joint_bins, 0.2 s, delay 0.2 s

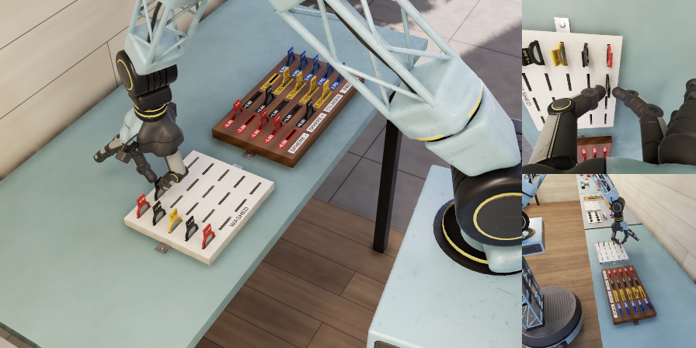R joints -17 38 -27 113 32 30 -24, 691 -55 70, 10 -2 -99, 98 -14 10, 10, tips 0 -18 176, 30 124 157, 0 16 178, -30 125 156. Torso joints 542. Camera 69 738 996, 32 -65 -69, -91 -41 -4

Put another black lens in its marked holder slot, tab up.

128 128 128 128 128 128 128 12 128 131 128 128 128 128 128 126 128 128 128 128 128
